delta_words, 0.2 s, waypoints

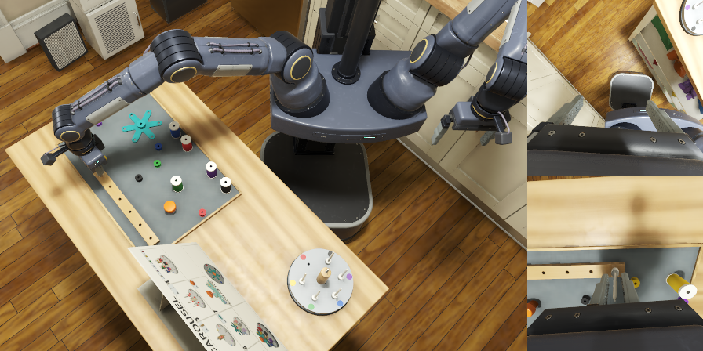R -415 1120 582, 0 100 0, -70 0 72, 22. L 512 890 560, 0 100 0, -100 0 -1, 110. Base. Camera 1185, 4 89 45, 100 -5 0

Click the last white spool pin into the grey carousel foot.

R right 0 tipaway 0 L right 0 B500500500
